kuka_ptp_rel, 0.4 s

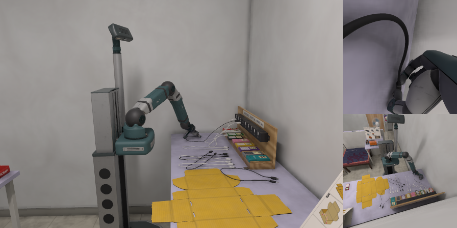R joints -54 59 91 -31 -65, 491 560 3, 77 15 -62, -18 98 0, 4, tips 18 32 106, 20 58 107, 6 45 63. Torso joints 590. Base. Camera 285 -1302 580, -2 98 -20, 100 1 -3

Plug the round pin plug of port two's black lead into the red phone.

GRIP(0.0)
SET_thumb({thumb_x -0.4, thumb_y 5.7, thumb_z -2.2})
SET_index({index_x -1.0, index_y -5.5, index_z -1.5})
SET_middle({middle_x 0.0, middle_y -0.6, middle_z 10.8})
